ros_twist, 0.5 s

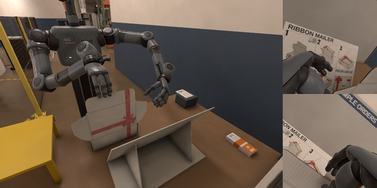R 669 -9 302, 43 -1 -90, 90 -3 43, 29, tips 17 25 123, 26 70 124, 6 70 124, -14 68 121. L 680 210 221, -3 -87 -49, -100 3 1, 68, tips 17 -4 124, 27 -89 125, 6 -89 125, -16 -89 121. Base. Camera 1132 -127 563, -74 46 -50, 52 86 2

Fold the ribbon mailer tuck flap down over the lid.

right_twist: {linear: {x: 0.001, y: 0.001, z: -0.045}, angular: {x: 0.00, y: 0.00, z: 0.00}}
right_gripper: {position: 0.016}
right_thumb: {thumb_x: 0.000, thumb_y: 0.010, thumb_z: 0.000}
right_index: {index_x: -0.001, index_y: -0.013, index_z: 0.000}
right_middle: {middle_x: 0.000, middle_y: -0.013, middle_z: 0.000}
right_ring: {ring_x: 0.002, ring_y: -0.020, ring_z: 0.000}
left_twist: {linear: {x: -0.001, y: 0.000, z: 0.000}, angular: {x: 0.00, y: 0.00, z: 0.00}}
left_gripper: {position: 0.069}
left_thumb: {thumb_x: 0.000, thumb_y: 0.000, thumb_z: 0.000}
left_index: {index_x: 0.000, index_y: 0.000, index_z: 0.000}
left_middle: {middle_x: 0.000, middle_y: 0.000, middle_z: 0.000}
left_ring: {ring_x: 0.000, ring_y: 0.000, ring_z: 0.000}
cmd_vel: {linear: {x: 0.000, y: 0.000}, angular: {z: 0.000}}
